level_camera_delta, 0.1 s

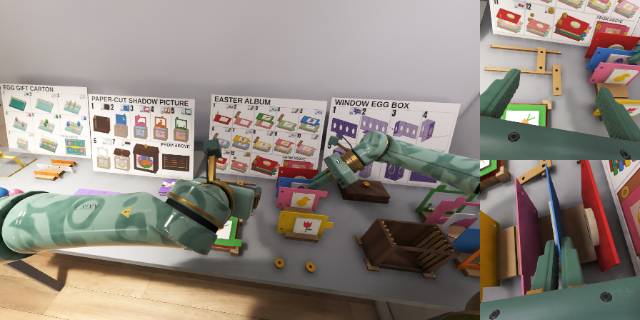R 231 434 408, -72 70 -3, 12 17 98, 6. L -9 314 286, 23 60 76, 96 0 -29, 90. Base. Head -22 39. Camera 507, 0 63 78, 100 0 0

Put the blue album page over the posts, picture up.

R500500500500500500494 L526481500504505499500 E500500
